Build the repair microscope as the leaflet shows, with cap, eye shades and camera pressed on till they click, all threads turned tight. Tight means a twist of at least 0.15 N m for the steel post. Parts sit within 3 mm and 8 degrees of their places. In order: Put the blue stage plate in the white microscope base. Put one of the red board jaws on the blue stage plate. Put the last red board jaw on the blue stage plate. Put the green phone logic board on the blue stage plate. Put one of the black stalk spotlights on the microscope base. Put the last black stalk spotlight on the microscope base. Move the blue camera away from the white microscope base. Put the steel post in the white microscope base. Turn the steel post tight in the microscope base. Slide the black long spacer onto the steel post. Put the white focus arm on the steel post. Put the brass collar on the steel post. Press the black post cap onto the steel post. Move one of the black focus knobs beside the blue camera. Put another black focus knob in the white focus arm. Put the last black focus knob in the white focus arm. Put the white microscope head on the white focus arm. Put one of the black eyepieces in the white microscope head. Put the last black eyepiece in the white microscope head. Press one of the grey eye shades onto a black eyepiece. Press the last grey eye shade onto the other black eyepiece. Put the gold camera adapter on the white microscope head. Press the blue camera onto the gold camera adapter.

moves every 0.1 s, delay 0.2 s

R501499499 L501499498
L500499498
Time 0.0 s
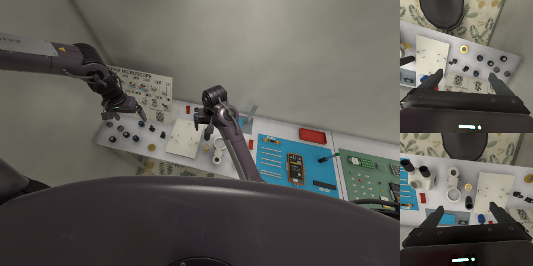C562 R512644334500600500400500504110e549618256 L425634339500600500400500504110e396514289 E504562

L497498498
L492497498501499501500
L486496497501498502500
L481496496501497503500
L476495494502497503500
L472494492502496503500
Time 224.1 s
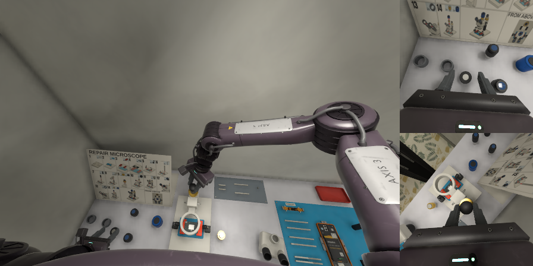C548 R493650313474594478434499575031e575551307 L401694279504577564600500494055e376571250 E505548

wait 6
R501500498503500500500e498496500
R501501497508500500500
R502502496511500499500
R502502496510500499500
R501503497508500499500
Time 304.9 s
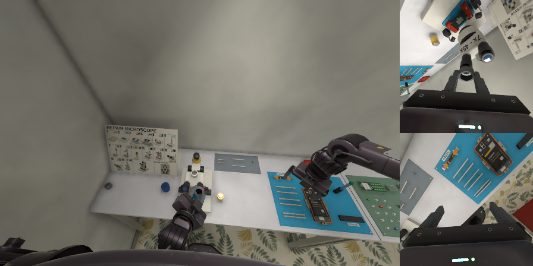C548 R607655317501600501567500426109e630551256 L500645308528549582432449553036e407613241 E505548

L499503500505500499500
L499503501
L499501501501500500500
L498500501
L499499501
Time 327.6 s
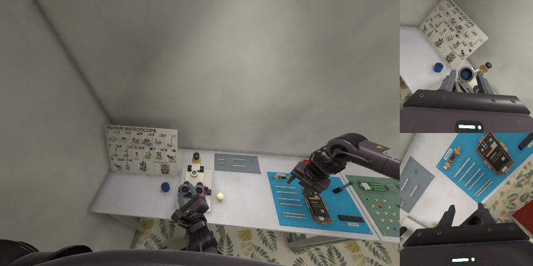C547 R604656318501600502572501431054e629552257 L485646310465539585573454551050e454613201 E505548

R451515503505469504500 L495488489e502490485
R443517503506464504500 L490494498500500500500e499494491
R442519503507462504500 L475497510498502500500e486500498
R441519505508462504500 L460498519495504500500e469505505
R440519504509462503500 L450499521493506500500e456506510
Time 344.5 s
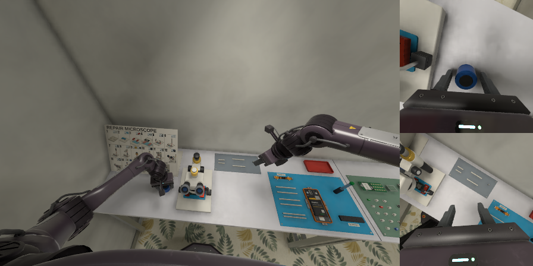C548 R567638341484595528584498554053e625544269 L451704333500600500402500480063e412608272 E505548

L500499499501500500460
L499499499500500500490
L499496499500500500490
L500491499500500500490
L500483499
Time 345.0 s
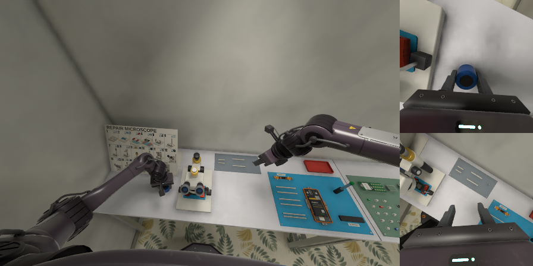C548 R567638341484595528584498554053e625544269 L451703333500600500402500480045e412607272 E505548

L500474499
L503464499500501499500
L509455500500503499500e498492511
L513451501500505500500e496483522
L516452501500506500500e490467535
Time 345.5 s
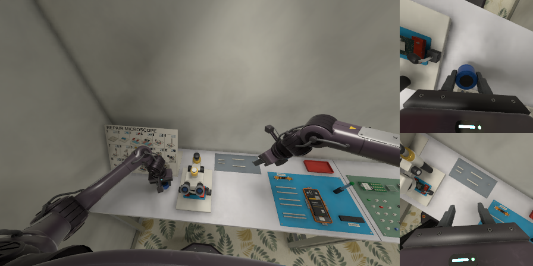C548 R568637341484595528584498554053e625544269 L453687333500600501402501482045e409605273 E505548

L516454500500507500500e487452542
L516452499499509500500e490443543
L517448498499512500500e496440541
L519446497500515500500e504442536
L523447496500519501500e510445531
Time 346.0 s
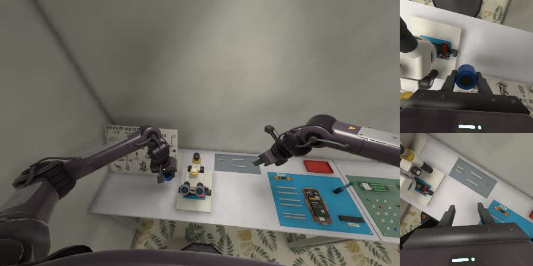C548 R567638340484595528584498554053e625544269 L463661333501600501400501499045e403580292 E505548

L530452494500525501500e519451528
L536459493500529500500e526457525
L541472494500526500500e534463523
L542484495500521500500e539468521
L538492497500513500500e538473516
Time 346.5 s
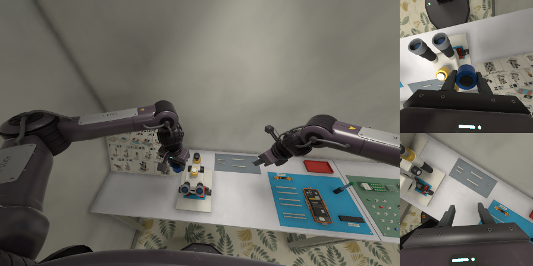C548 R567638340484595528584498554053e625544269 L480639331500600501409500542045e413555307 E505548

L529498498501506500500e532478511
L517504499e521487506
L506507499500501499500e512495503
L500508499e505499501
L498507499e505498501
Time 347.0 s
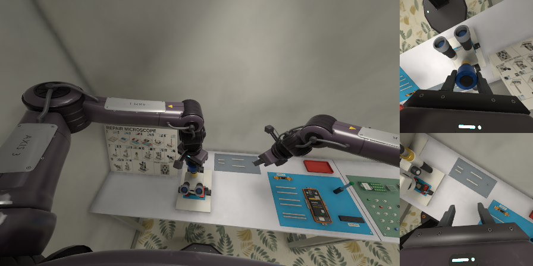C548 R567638340484595528584499554053e624544269 L494639331500600502416499554045e426545312 E505548

L499505499e505496501
L500502499e505496501
hold
hold
hold
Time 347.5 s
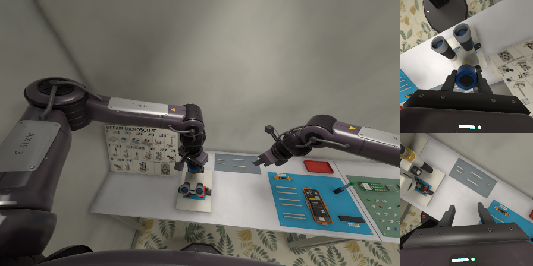C548 R567638340484595528584499554053e624544269 L494641331500600502416499554045e428543312 E505548

hold
hold
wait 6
L498500499
hold
L498499499
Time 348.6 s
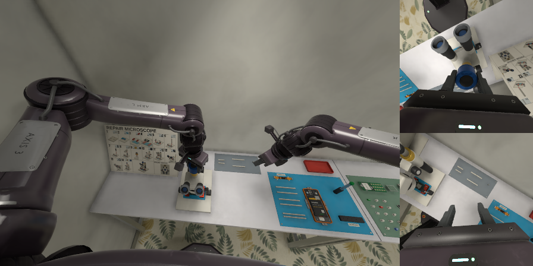C548 R567638340484595528584499554053e624544269 L494642331500600501416500554045e428543312 E505548

hold
hold
L499499498501500500500
L499499498506500500500
L498500498511500500500
L498501497511500500500
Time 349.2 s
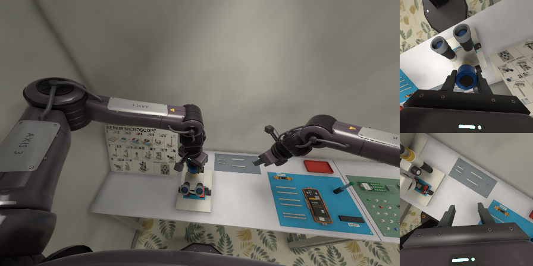C548 R567638340484595528584499554053e624544268 L494642331500600508416496554045e427543312 E505548

L498502496509500499500
L499503497506500499500
L499503499
L499502499
L499501499
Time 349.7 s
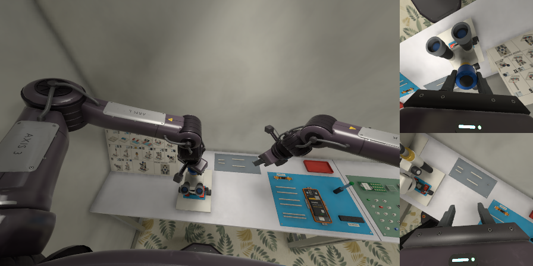C548 R567638340484595528584498554053e624544269 L493643330501598519416490553045e426544312 E505548

L499500500
L498499502
L499499503
L499499504
L499500503499500500500
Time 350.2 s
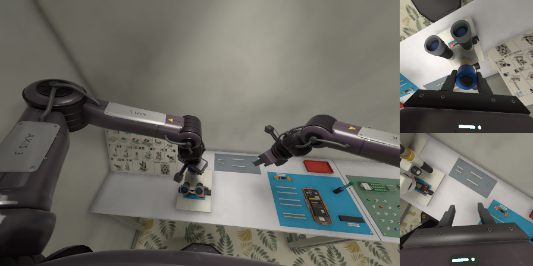C548 R567638340484595528584499554053e624544269 L494644331501598519416490553045e426544312 E505548

L499500503498500500500
L499501503496500501500
L499502502493500501500
L499502501493500501500
L498503499493500500500e505500501
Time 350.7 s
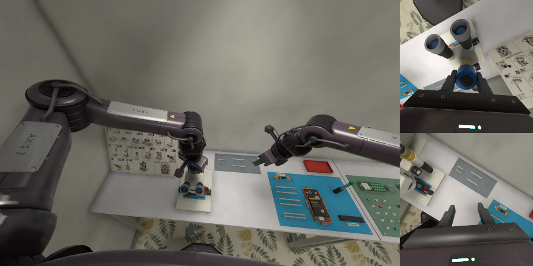C548 R567638341484595528584498554053e624544269 L494644332500600508416495554045e428545313 E505548

L498503498495500500500
L498502499498500500500
hold
hold
hold
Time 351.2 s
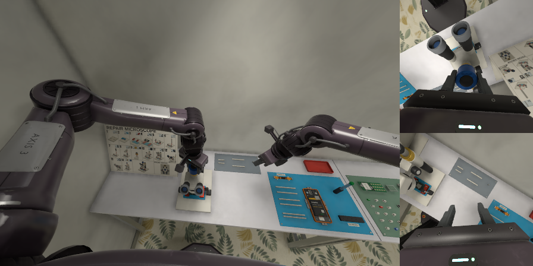C548 R567638341484595528584498554053e624544269 L494645332499600502416498555045e429545313 E505548

L498505499
L498508499
L498511499
L498513499
L498515499499500500500
L497516499
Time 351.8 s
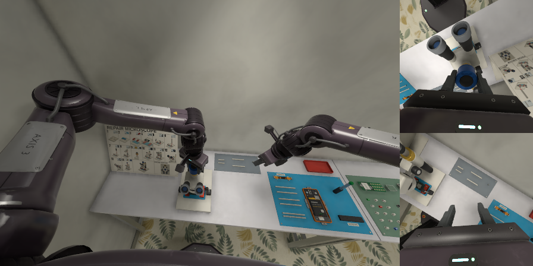C547 R567638341484595528584498554053e624544270 L494645333499600503416498555045e429545314 E505548

hold
hold
L497513499
L497510499
L497508499
L497506499
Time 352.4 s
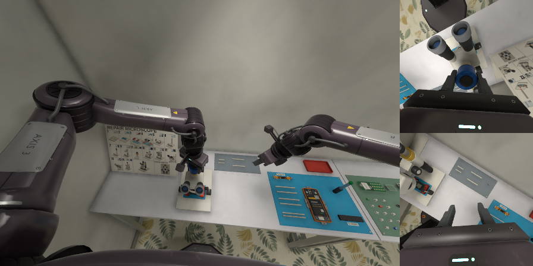C547 R567638342484595528584498554053e624544271 L494645333500600502416498554045e429545314 E505548

L497505499
hold
hold
L499499499500500500500
hold
hold
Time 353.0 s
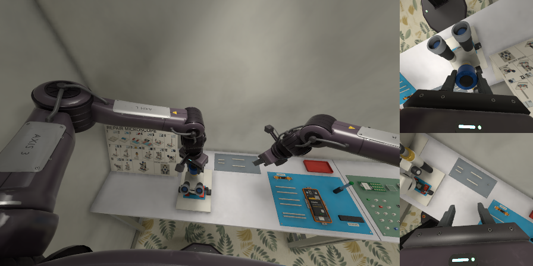C548 R567638341484595528584499554053e624544269 L494645332499600502416499555045e429545313 E505548

hold
R499496498 L499499498500500500500
R499497498
hold
hold
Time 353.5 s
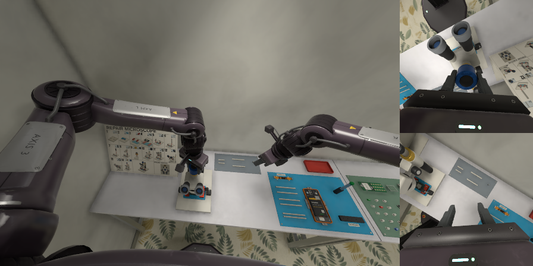C548 R567637340484595528584498554053e625544268 L494645331499600501416499555045e429545313 E505548

hold
L499499499500500500521
hold
hold
hold
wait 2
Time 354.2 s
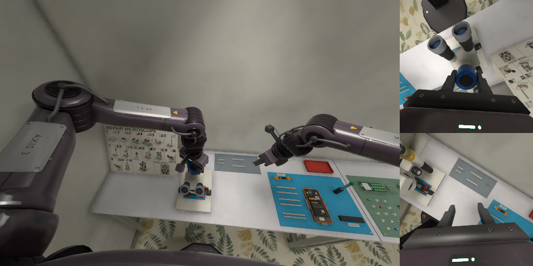C548 R567637340484595528584499554053e625544268 L494645331499600501416499555052e429545313 E505548

hold
hold
L498497499
L497492499501500500500
L497482498
L498468498e498478498
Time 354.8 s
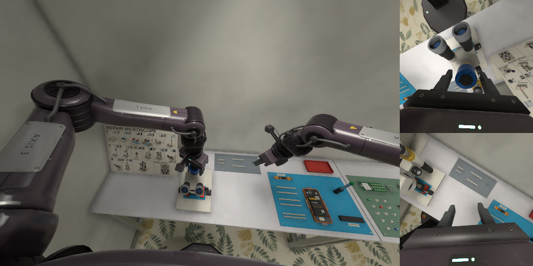C548 R567637340484595528584499554053e624544268 L494643331499600502416498555066e429544313 E505548

L493468500500502500500e495471495
L483482503500506500500e488481494
L467496507500511500500e476493492
L452502512500516500500e466496488
L443505515499519500500e462498484
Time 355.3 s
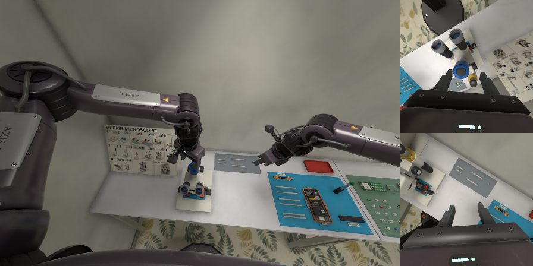C548 R567637340484595528584499554053e624544269 L486632333499600502422498562066e421535309 E505548

L440506515500520500500e462503482
L441506515500521500500
L442506514500521500500
L444505514500520500500
L448505513501519501500
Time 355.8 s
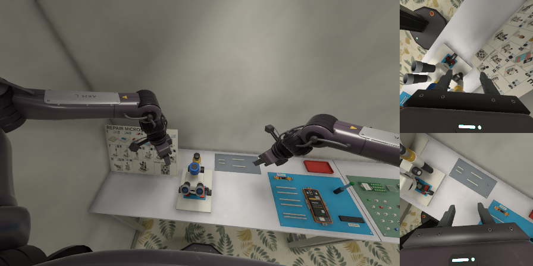C548 R568637340484595528584498554053e625544268 L452636341501600501454499589066e401535298 E505548

L456504511501516501500
L465503509500513500500
L474502506500510500500
R500499499 L484501503500506501500
L492500501500503501500
